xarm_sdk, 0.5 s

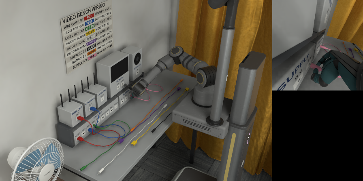R 528 27 29, 54 -1 -84, -3 -100 0, 2, tips 15 28 90, 15 47 91, 6 38 52. Base. Camera -453 1535 1174, 46 -72 -52, -84 -54 0
arm.set_servo_cartesian([527.9, 27.2, 28.8, -179.8, -32.4, -1.7])
arm.set_gripper_position(16)
arm.move_thumb(14.6, 28.3, 89.7)
arm.move_index(15.5, 46.9, 91.3)
arm.move_middle(5.6, 38.0, 52.2)
base.move(0.0, 0.0, 0.0)

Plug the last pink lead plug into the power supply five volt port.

arm.set_servo_cartesian([538.9, 29.3, 29.5, -179.9, -33.9, 0.1])
arm.set_gripper_position(0)
arm.move_thumb(16.7, 42.3, 82.7)
arm.move_index(18.6, 33.1, 82.8)
arm.move_middle(5.6, 38.0, 52.1)
